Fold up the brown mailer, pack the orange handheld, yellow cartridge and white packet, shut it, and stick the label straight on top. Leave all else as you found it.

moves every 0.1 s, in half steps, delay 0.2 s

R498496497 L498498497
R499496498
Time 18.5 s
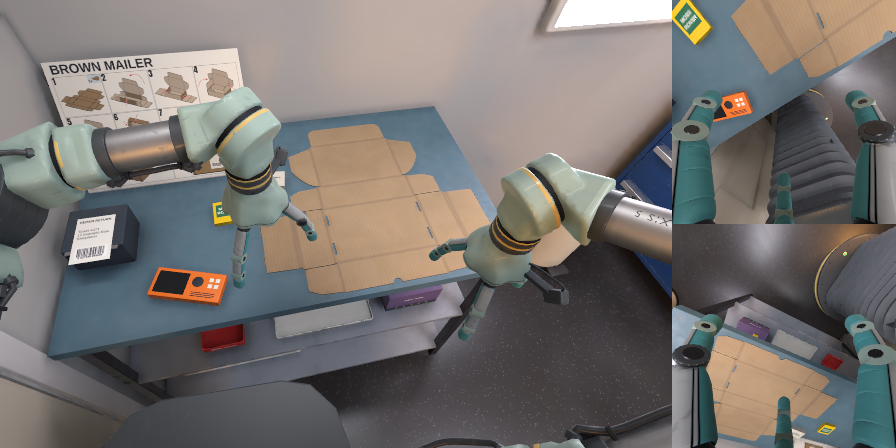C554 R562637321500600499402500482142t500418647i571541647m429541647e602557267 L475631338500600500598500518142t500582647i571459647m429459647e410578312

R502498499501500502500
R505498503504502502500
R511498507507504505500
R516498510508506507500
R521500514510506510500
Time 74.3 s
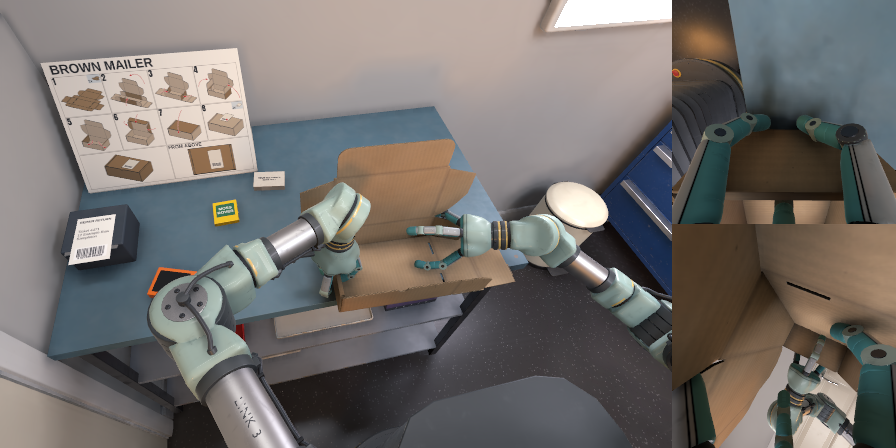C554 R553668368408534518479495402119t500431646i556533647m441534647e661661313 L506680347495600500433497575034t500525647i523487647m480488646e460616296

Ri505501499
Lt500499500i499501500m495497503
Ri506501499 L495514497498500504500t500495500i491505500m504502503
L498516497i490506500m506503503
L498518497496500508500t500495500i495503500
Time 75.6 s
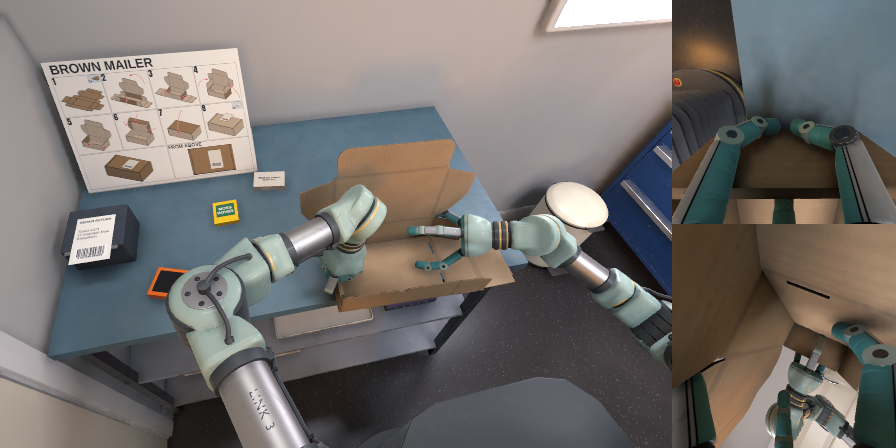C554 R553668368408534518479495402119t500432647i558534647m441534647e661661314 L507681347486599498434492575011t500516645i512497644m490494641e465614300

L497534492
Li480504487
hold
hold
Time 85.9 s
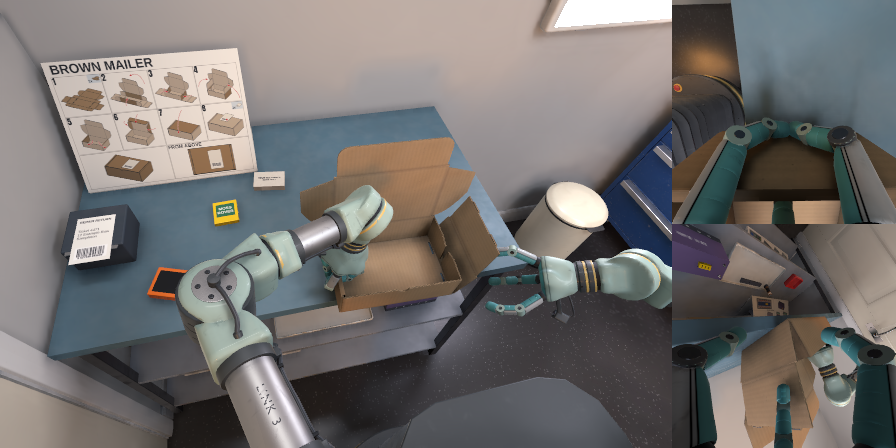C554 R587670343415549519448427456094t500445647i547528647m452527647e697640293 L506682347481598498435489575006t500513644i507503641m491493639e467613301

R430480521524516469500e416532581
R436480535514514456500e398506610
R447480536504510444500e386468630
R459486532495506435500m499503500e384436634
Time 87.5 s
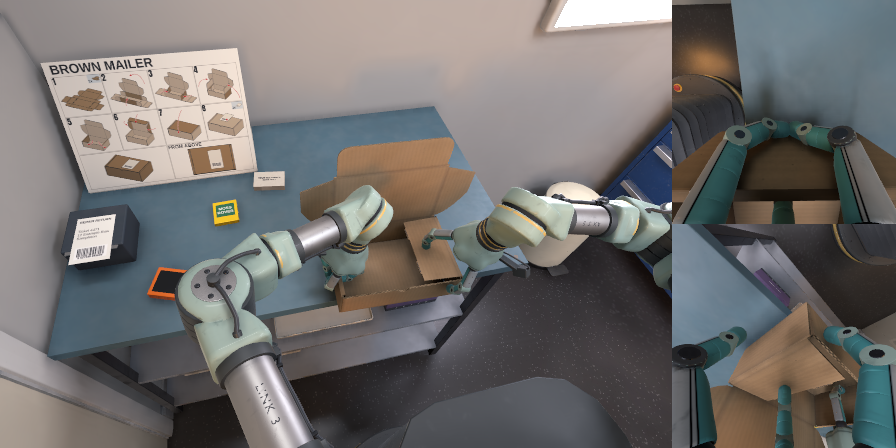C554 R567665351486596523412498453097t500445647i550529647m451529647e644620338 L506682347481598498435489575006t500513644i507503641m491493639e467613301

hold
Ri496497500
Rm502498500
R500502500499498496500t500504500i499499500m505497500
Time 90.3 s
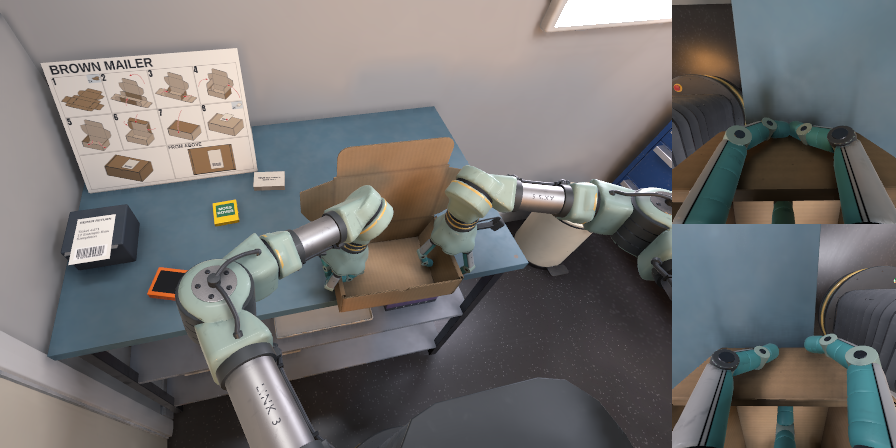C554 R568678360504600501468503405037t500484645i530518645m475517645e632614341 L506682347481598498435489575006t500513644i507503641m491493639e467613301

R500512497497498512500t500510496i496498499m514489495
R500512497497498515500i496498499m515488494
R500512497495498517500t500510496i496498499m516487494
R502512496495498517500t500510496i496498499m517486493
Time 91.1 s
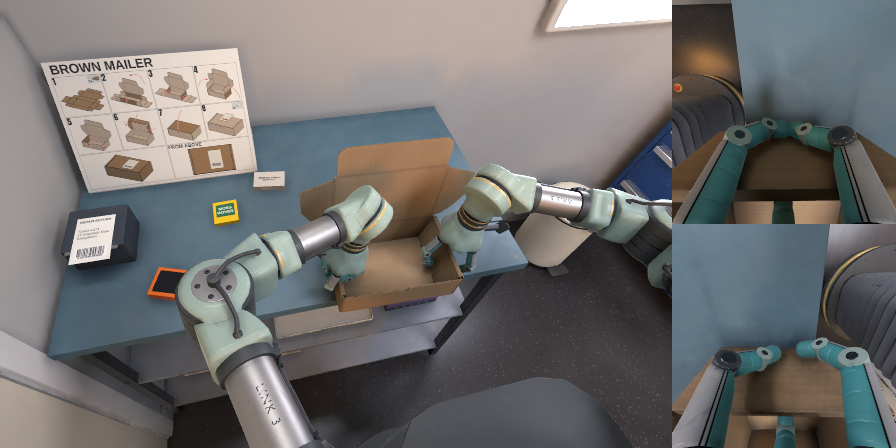C554 R568679360489599499468496405029t500488644i521512643m475518645e641619339 L506682347481598498434489575006t500513644i507503641m491493639e467613301

R499508496497498502500t500512493i497498498m522483488
R496508495501498494500t500513493i497498498m523483488
R495506494502498483500i497498498m524482487
R494508492503500475500t500514492i497498498m525481486
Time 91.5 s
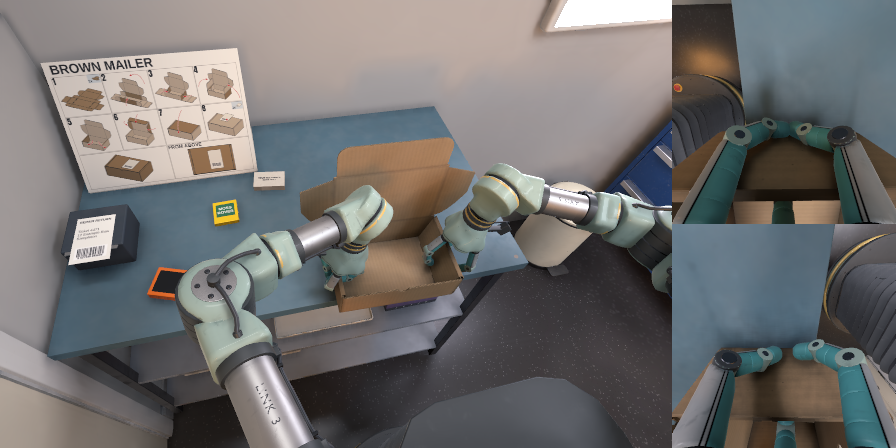C554 R568679360483598497469492405025t500489643i517510641m475518646e644622338 L506682347481598498434489575006t500513644i507503641m491493639e467613301

R492508493505500468500i497498499m526481486
R492512493506500462500
R493518495508498461500
R493524495508498461500m523483489
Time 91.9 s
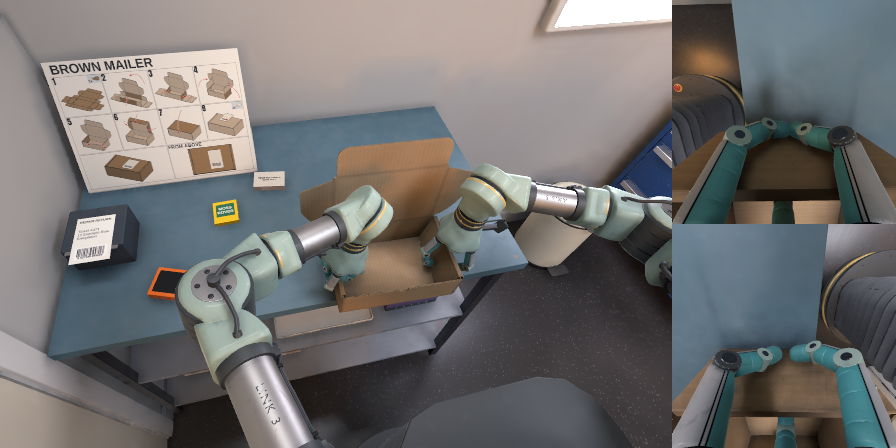C554 R568679360496600500467498405022t500489643i514508639m477518644e638618340 L506682347481598498434489575006t500513644i507503641m491493639e467613301

R493528495507498467500
R495528494505498473500
Rt500513493m513489494
Rt500518493i495498498m515488493
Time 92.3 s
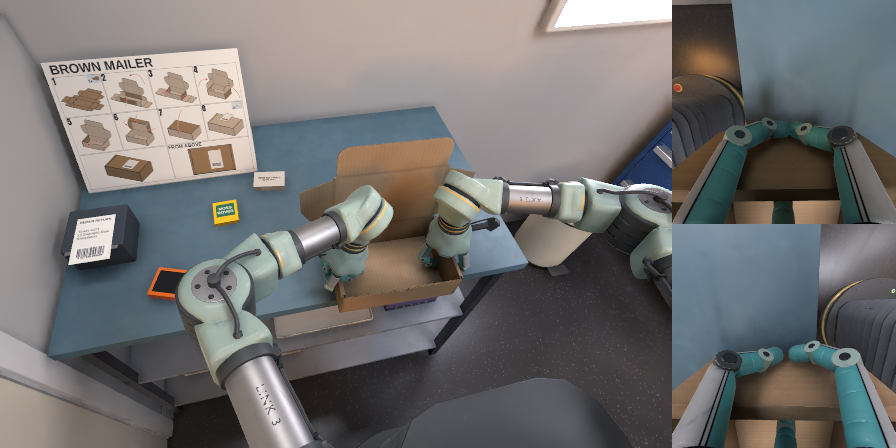C554 R568681360515599504468509406010t500491641i513507639m489510639e627613341 L506682347481598498434489575006t500513644i507503641m491493639e467613301

R495514494499498496500
hold
hold
hold
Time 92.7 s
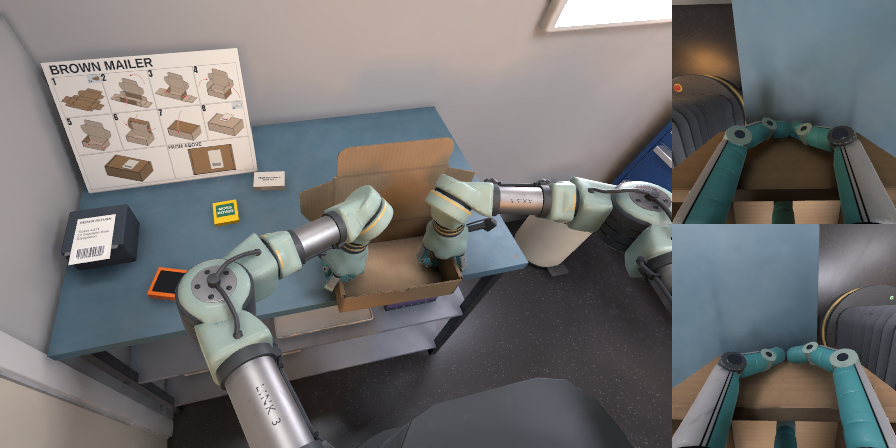C554 R568681360519598505468511406008t500493643i511506639m489510640e624612342 L506682347481598498434489575006t500513644i507503641m491493639e467613301

R495512494 L498510494
R495506494 L498504494
R495500494 L498498494
R495496491 L498492494
R495496491
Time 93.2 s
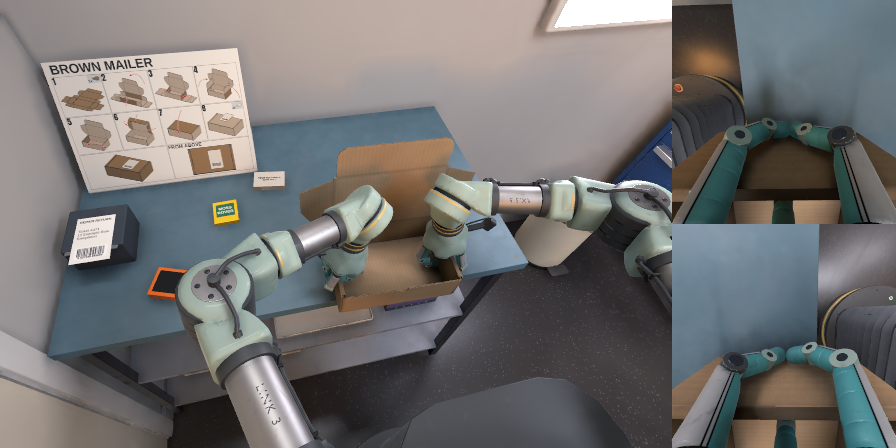C554 R568681361520598505468511406007t500493644i511506639m489511640e623612342 L506682347481598497435490575006t500513644i507503641m490493640e467613301

R497496492 Lt500484491i482504488
Ri499500500
Lt500485491i483503489m518512490
Rt500514490i500501500m515487491 Lt500486492i484503490m517512491
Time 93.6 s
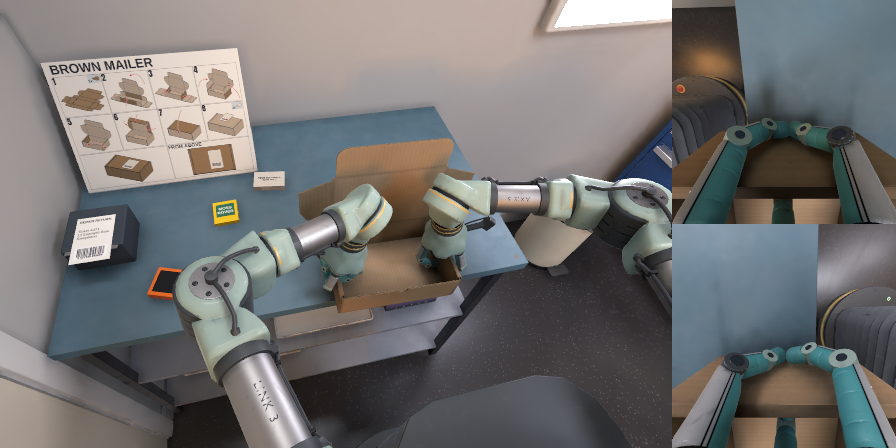C554 R568680360520598504469511406007t500494644i510505638m488511641e623611342 L505681347480598496434490575006t500513644i506503641m490492640e466612301

Rt500514491m514487492 Li484502490
Ri501501500m514488492 Lt500487493i485502491m516511492 B503502497
Rt500513491 B511507487
Rm513488492 B523514474
Lt500488493i486501492m515511492 B535521462
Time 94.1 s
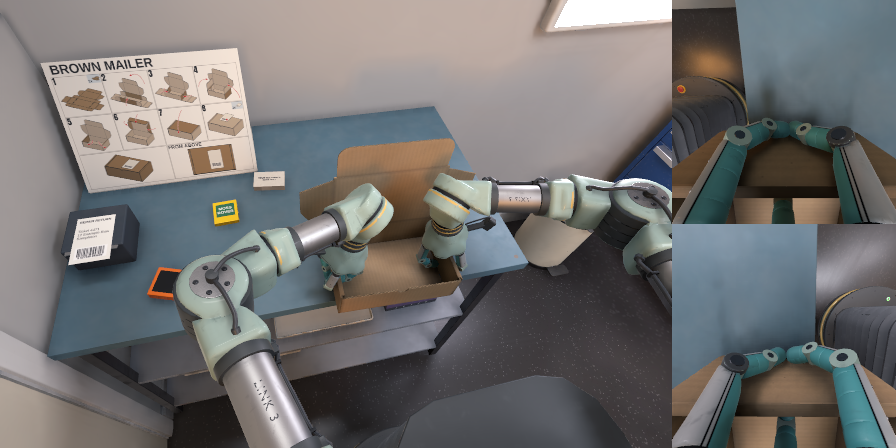C554 R568680360520598504468511406008t500494644i511506639m488511642e623611342 L506681347480598496435490575006t500513644i507503641m490492641e466612302

Lm515510492 B543526454
Rt500515490i499500499m515487491 Li487501493m514510493 B546528450
Lt500489494i487500493 B545527450
Rt500515490i498499499m516486491 B541525455
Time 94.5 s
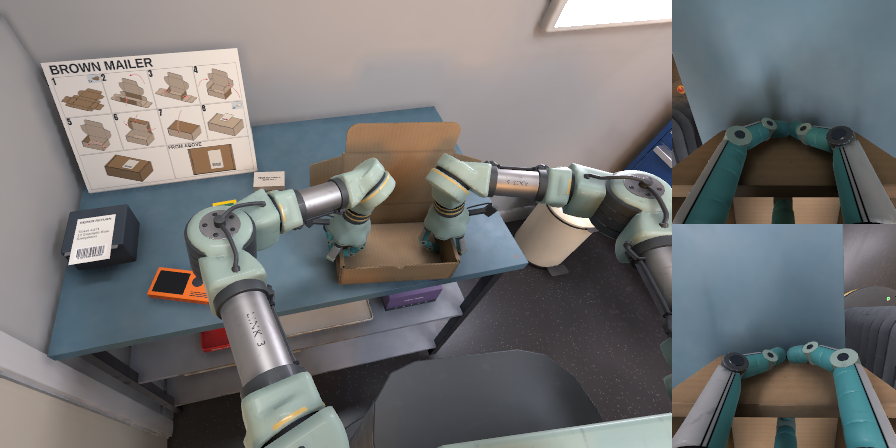C554 R571680373521598502458510410008t500494644i512506639m488511641e624611347 L508681367480598499444490582006t500513644i507503641m490492641e464612323

B532520465
B520513477
B508505490
hold
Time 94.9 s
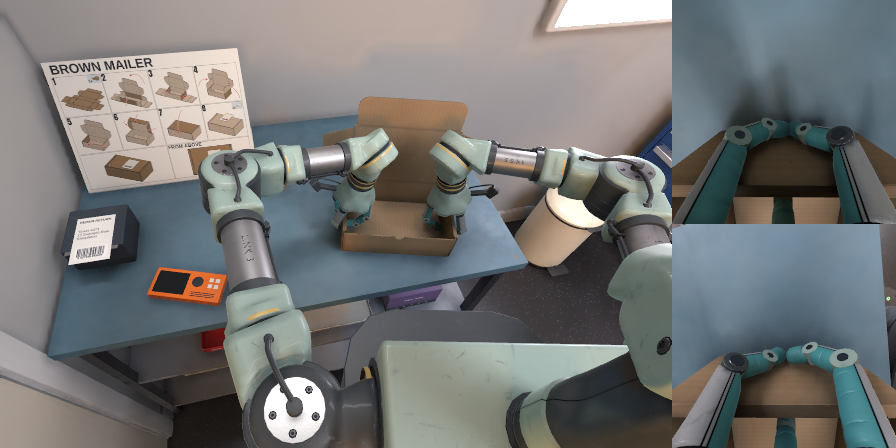C554 R575680386521598499447510416007t500494644i511506638m488511642e625611354 L511681387480598501454490588006t500513644i507503641m490492641e463612350

R502498493
Ri500501500m515487490 Lt500490494i488500494
hold
Rt500514491i500501501m514488491 Lm514509493
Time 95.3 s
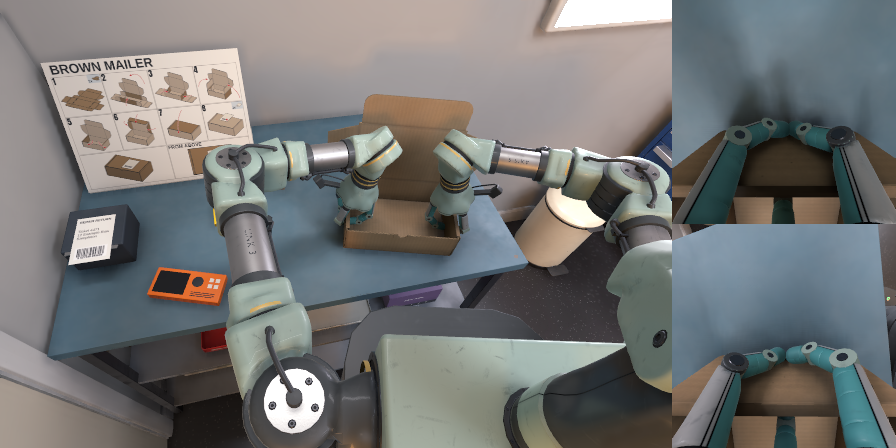C554 R576680385521598499446511416007t500493644i511505638m488511642e626611354 L513681388480598501455489589006t500513645i507503641m490492641e463612354

hold
hold
hold
R500496497500500500500t500513491i500501500m513489492 L500496497500500500500t500493497i492501496m510507496
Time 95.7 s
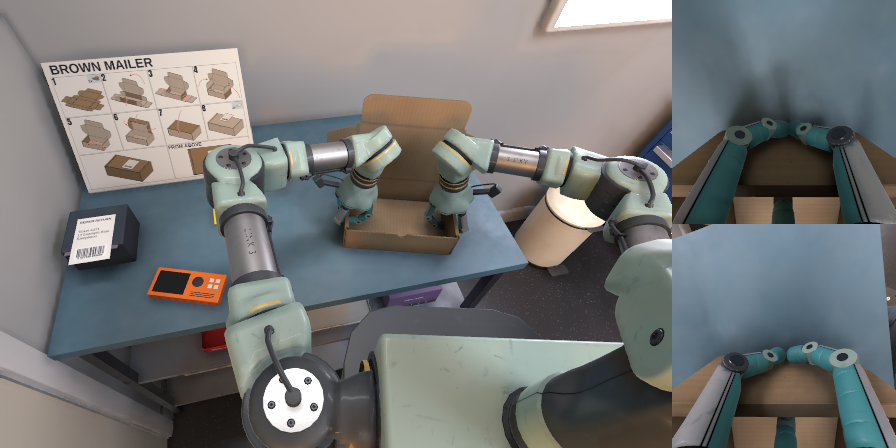C554 R576680386521598499446510416008t500493644i512506639m488511642e626611355 L513681388480598501455490589006t500513645i507503642m490492641e464612353

R500494497t500497499i510506504m501496500 L500494497t500498499i497500499m503502499
R500492497t500473504i527516508m478509506 L500492497t500501500i501499500m499500500
R502486499t500453503i536521507m463518505 L502488499t500502500i502498500m499499500
R502472499t500457502i529517503m463520503 L502474499t500503500i503498500m498499500
R500452497t500473499m468517500 L502454499t500504499i505496500m497498500
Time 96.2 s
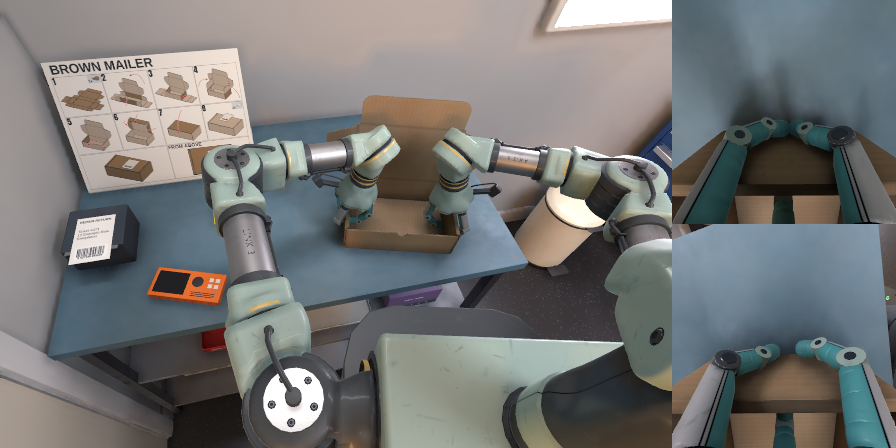C554 R576680386521598499446510416035t500478647i527515646m480513645e626611355 L513680388481598501455490589010t500515645i508503642m488492642e463612353

R500420497m475514497 L500420497t500515500i518485503m484492503
R502386499501500502500t500497499m493504499 L498390497t500526501i524481504m474486504
R508368501502500509500m502499500 L487370490500502500500t500528502i528479504m471484504
R517370505504500518500i501501500m506496501 L468374479499506498500t500527501i527481502m473485502
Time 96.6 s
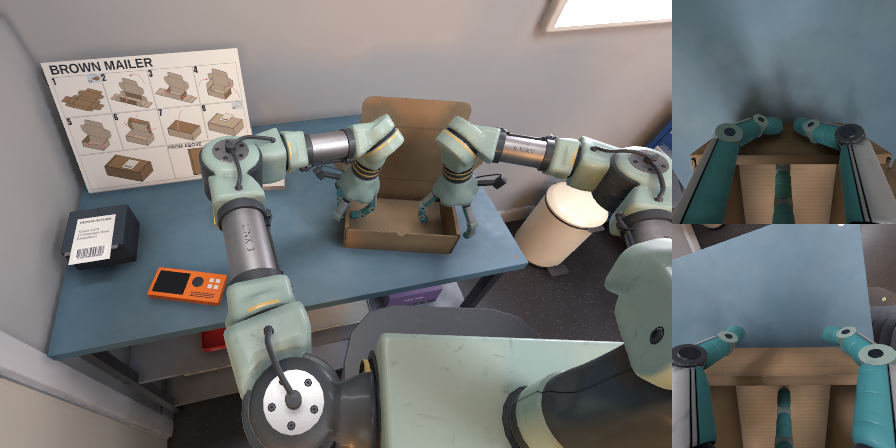C554 R576673386521598499446510416101t500443647i549528647m446531646e626606355 L513675388480598501455490589021t500521645i514498643m483489643e463608354

R528394513505500529500m505497501 L429412454498516494500t500525500i526483500m475486500
R536420523508500542500 L391456433497524492500i518489500m484492500
R545438531509502551500 L362490418495530491500m493497499
R550444535511502560500 L353502409494534489500i504497500
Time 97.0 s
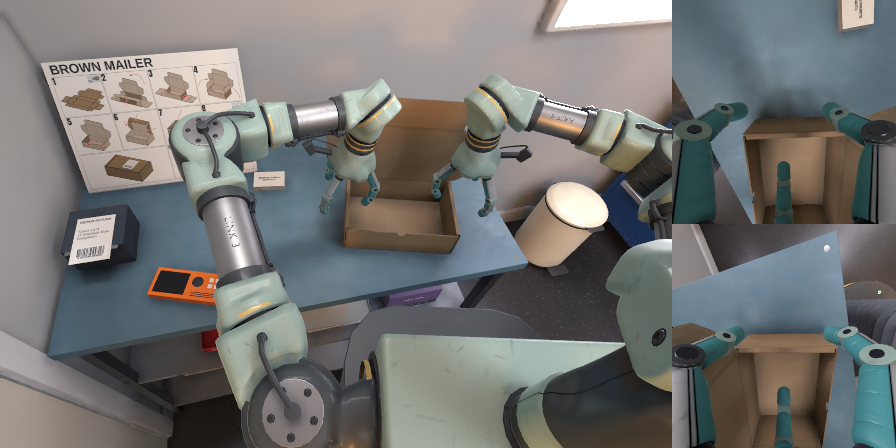C554 R578653387512599501446507416101t500442647i550529647m448530646e632594352 L508655385481598502458490590097t500556647i547474647m449470647e458594350

R554446536512502561500 L350504406496534488500
R557446537514500563500 L350506406496534488500t500501500
R556446540515500565500 L352506408495532491500
R553444545514500563500 L352506408495532491500
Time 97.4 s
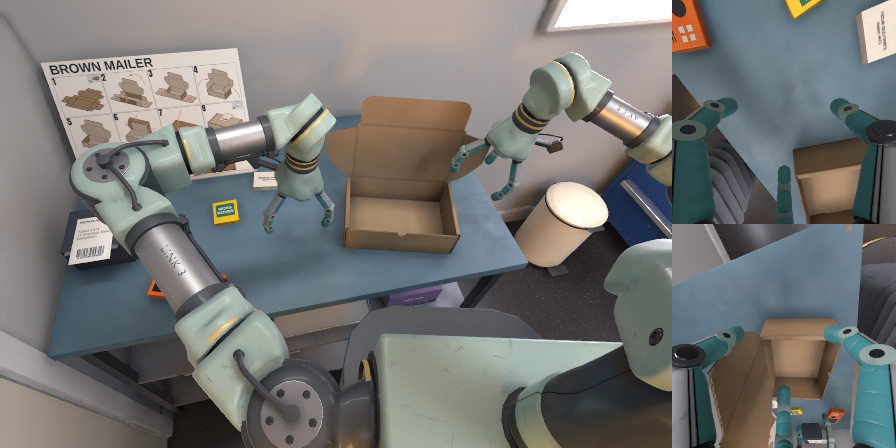C554 R585642394476597507445493417100t500442647i550529647m449529647e649599345 L482654370489599502477495597116t500565646i557467647m443467646e432595333

R542438564512502557500 L353506409495532491500
R528434577510502548500 L353508409494532489500
R509442577507502532500 L359520415495530491500
R495454565 L370536421497526492500
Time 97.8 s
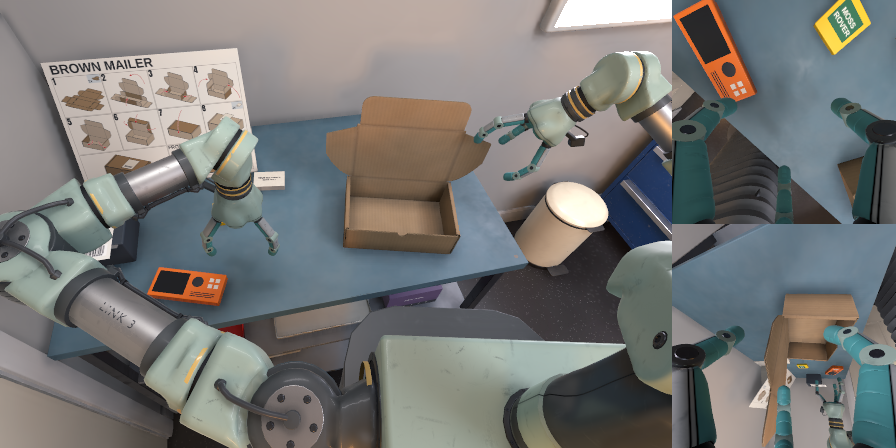C554 R593632403445582514449481416100t500442647i550529647m450529647e660607338 L457656355495600502495498600116t500566646i557467647m443467646e412598307

R492472539 L391558433498518494500
L413574444
R501496504 L435572457
L457558470
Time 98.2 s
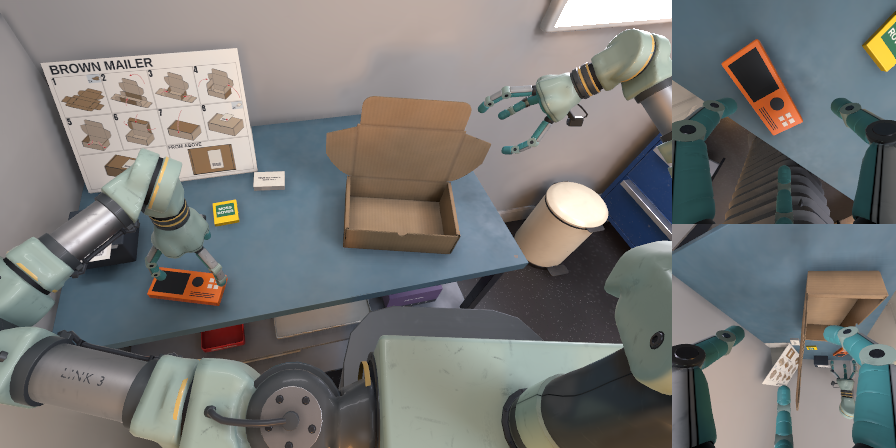C554 R592625413436575516451477416100t500442647i550529647m450529647e654605342 L436663342501600500509500600116t500566646i557467647m443467646e404605281

L476534483
hold
hold
L500498497
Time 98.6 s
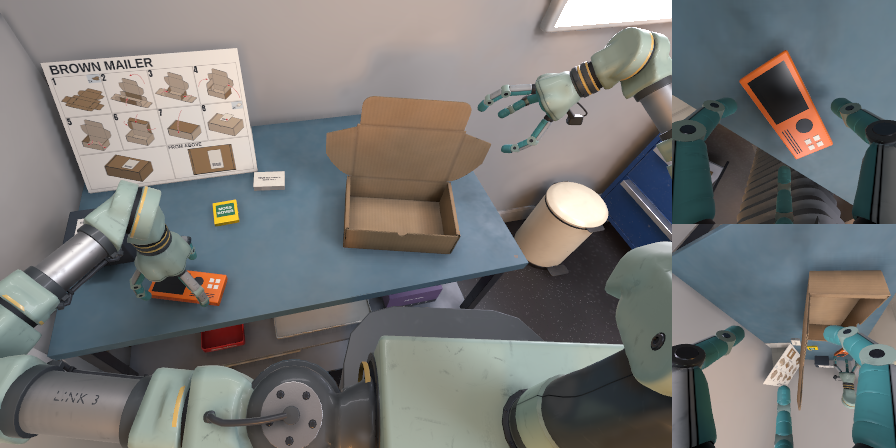C554 R592625414437576517451477416100t500442647i550529647m450529647e654604342 L429672338501600500510500600116t500566646i557467647m443467646e403608272

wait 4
R505496496 L503494498
hold
hold
hold
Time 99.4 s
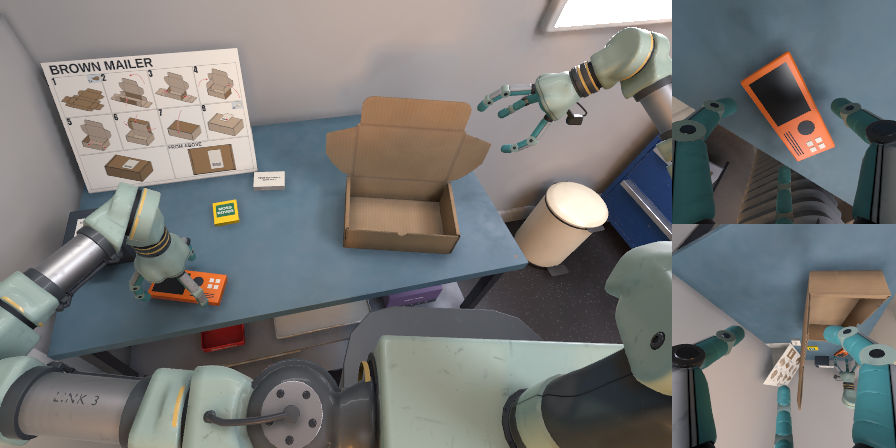C554 R592625414437576517451478416100t500442647i550529647m450529647e654604342 L428673337500600500510500600116t500566646i557467647m443467646e403608271

R502498496
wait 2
L503512498t500491500i493504500m508504500
L503528498t500487500i490505500m511506500
L503542498i490505500m511506500
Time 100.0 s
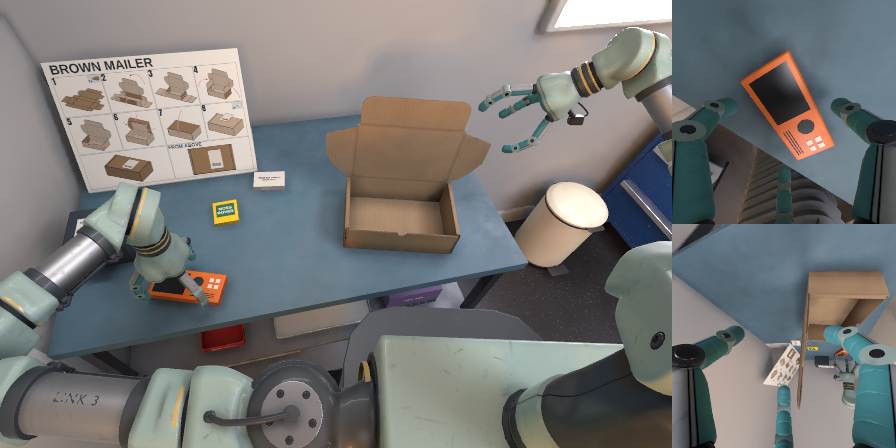C554 R593625414437576517451478416100t500442647i550529647m450529647e654604342 L428672337500600500510500600116t500566646i557467647m443468646e403608271

L500542497t500494500i490506500m511506500
L500530497t500497500i490506500m511506500
Lt500509500i490506500m510506500
Lt500504500i500501500m500501500
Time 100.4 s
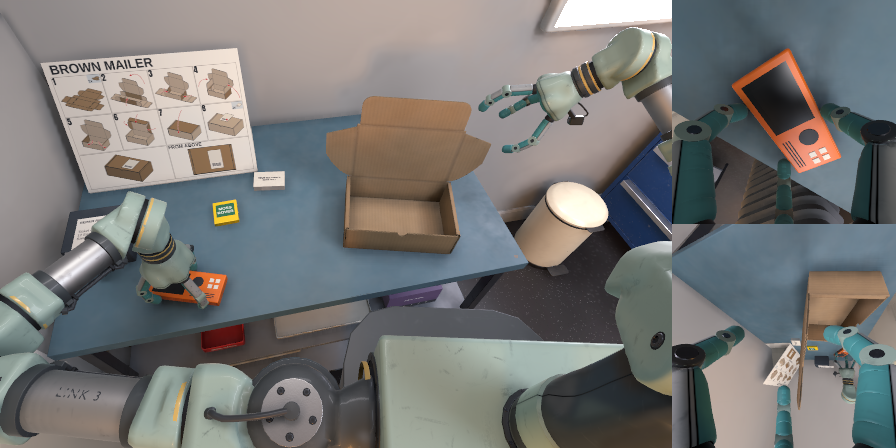C554 R593625414437576517451477416100t500442647i550529647m450529647e654604342 L429679337500600500510500600089t500554647i545474647m456474646e403608272

L502498499t500495500i497503499m503503499
Lt500484499i486508497m514508497
Lt500482499i481511496m519511496
Li485510497m516511497
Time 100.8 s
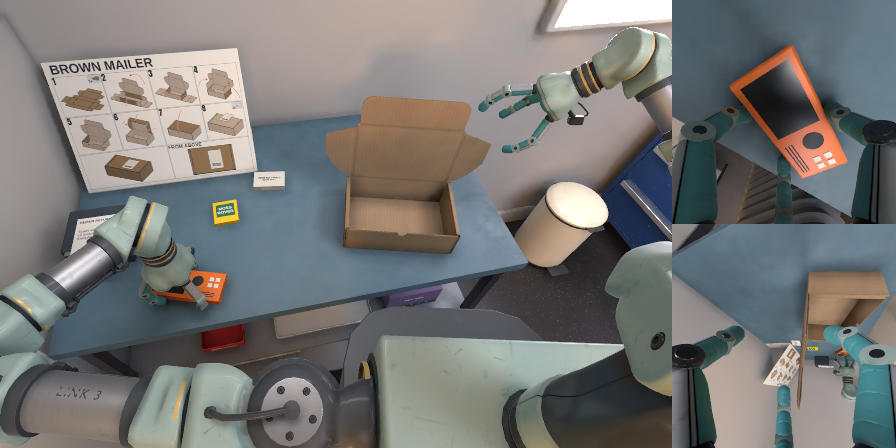C554 R593625414437576517451478416100t500442647i550529647m450529647e654604342 L428680337500600500510500600082t500556647i540477647m461477646e403609272

Lt500481498i490512497m511512497
Lt500482498i494512497m507513497
Lm506513497
hold
Li495513497m505514497
hold
L502494499i496513497m505514497
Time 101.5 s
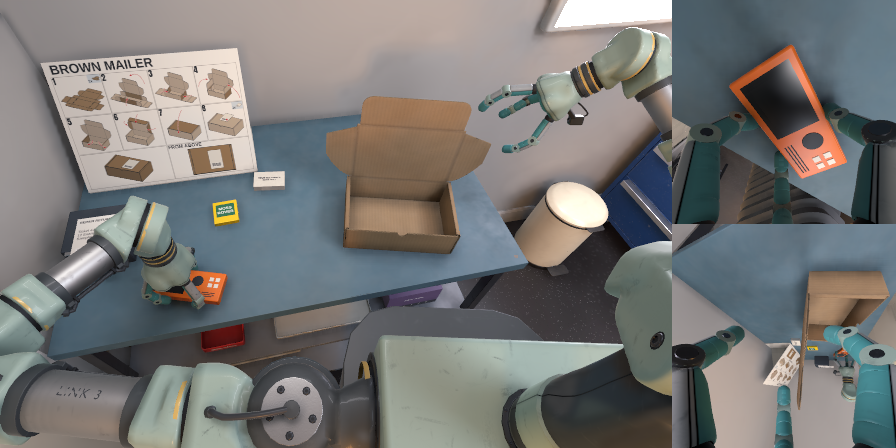C554 R593625414437576517451478416100t500442647i550529647m450529647e654604342 L428680337500600500510500600070t500556646i530479645m471479645e403609272

L502490499
L502480499i497513498m504514497
L502466499
L502454499i498513498m503514497
L502444499
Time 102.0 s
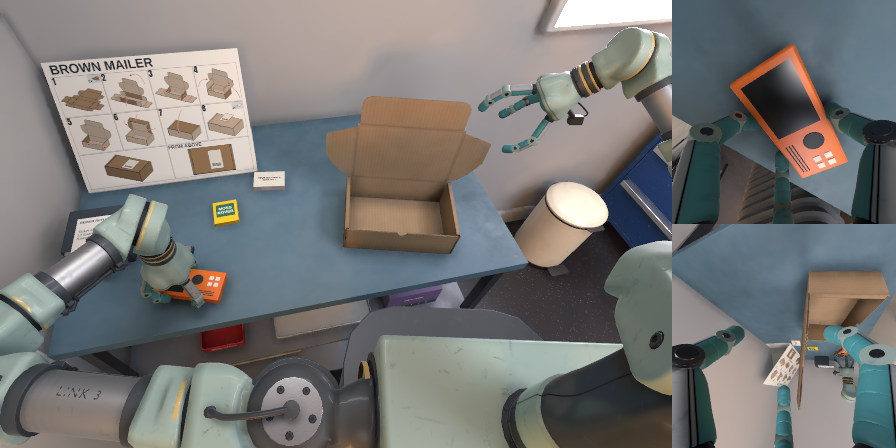C554 R593625414437576517451478416100t500442647i550529647m450529647e654604342 L428679337500600500510500600070t500556646i530480645m470480645e403608272

L502440499
L503454498
hold
Li499513498m502514498
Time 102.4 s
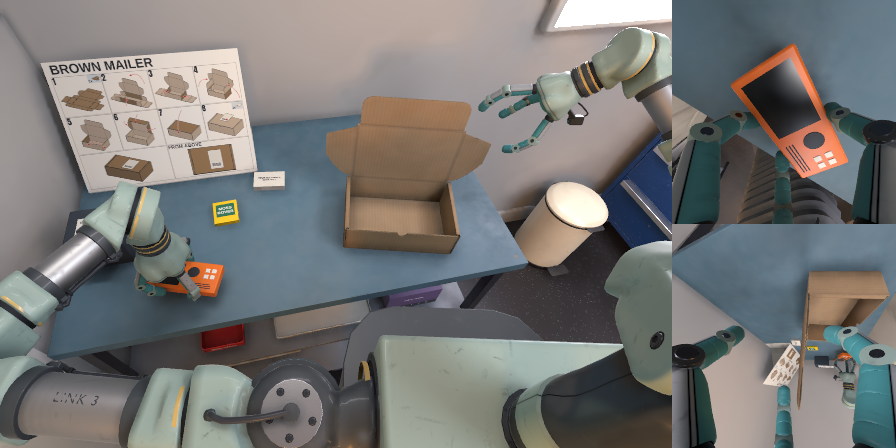C554 R593625414437576517451478416100t500442647i550529647m450529647e654604342 L428671337500600500510500600070t500557646i531481645m470480645e403608271

L502494499
hold
hold
L515480506
L529464518
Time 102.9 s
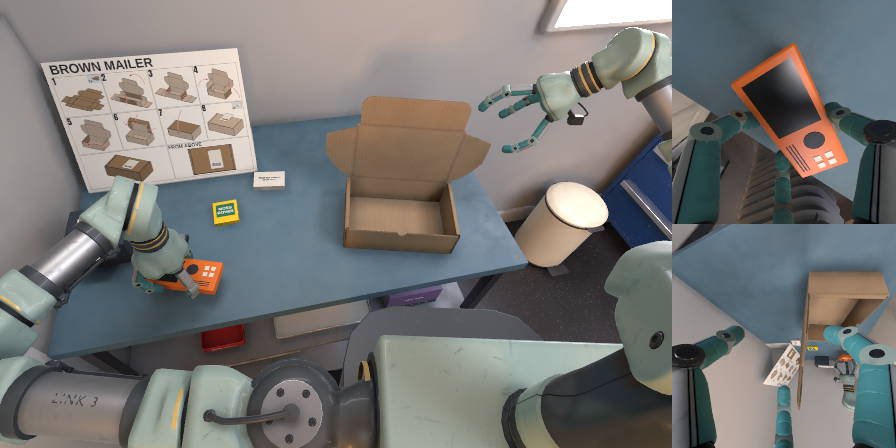C554 R593625414437576517451478416100t500442647i550529647m450529647e654604342 L428669337500600500510500600070t500557646i531481645m470481646e403608271

L557436537
L580418554
L608416570501498502500e525458626
L625430582e537450644
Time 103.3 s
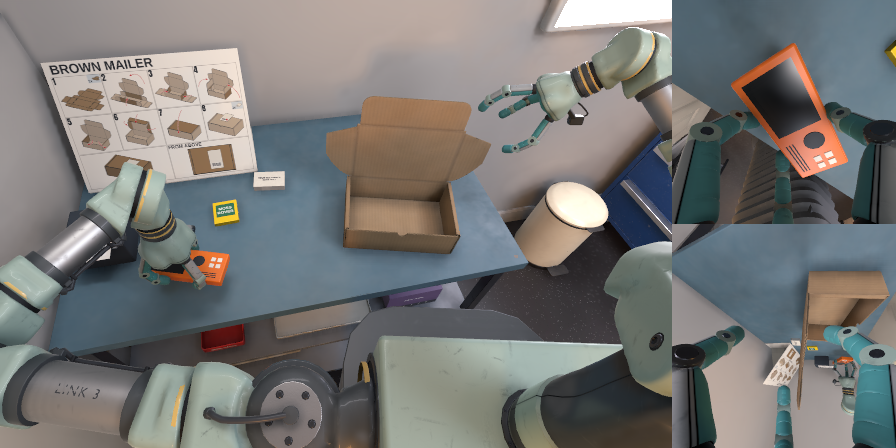C554 R593625413437576517451478416100t500442647i550529647m450529647e654604342 L434663341500600500510500600070t500557646i531481645m470481646e403607275

L637454591500496500500
L642476594
L646490596500496500500
L648496595
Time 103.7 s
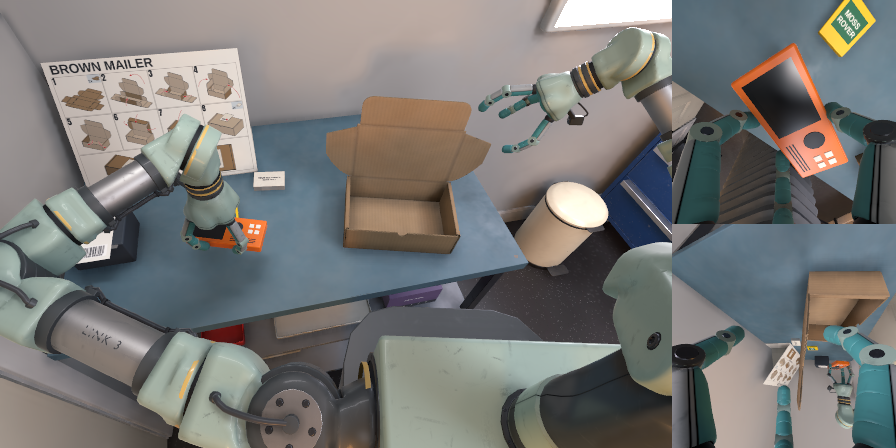C554 R593625414437576517451478416100t500442647i550529647m450529647e654604342 L451653353500600500509500600070t500557646i531481645m470481646e408600297

L649496597502496499500
L649496597
L651496590502496499500
L653496578
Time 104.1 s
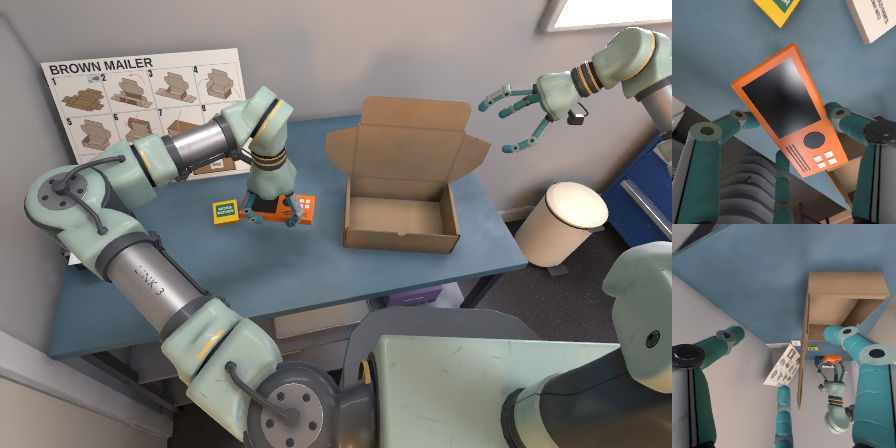C554 R593625414437576517451478416100t500442647i550529647m450529647e654604342 L478652372500600499506501600070t500557646i531481645m470481646e423596323

L658496559
L660496539
L666496520
L665498506502498499500
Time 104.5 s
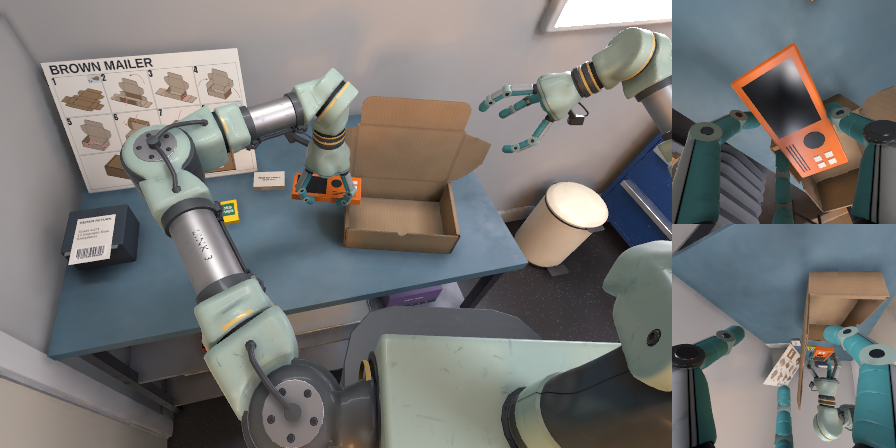C554 R593625414437576517451477416100t500442647i550529647m450529647e654604342 L501652384500600499505501600070t500557646i531481645m470481646e444595343

L664500501
L654508499
L623540498
L582576497
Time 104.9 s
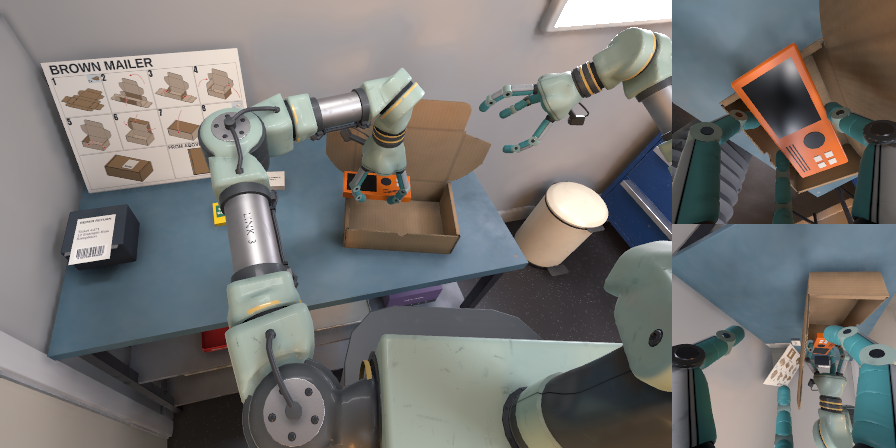C554 R593625414437576517451477416100t500442647i550529647m450529647e654604342 L529653387500600499504501600070t500557646i531481645m470481646e466595354

L539606498
L513614497
L500598497
L498572497
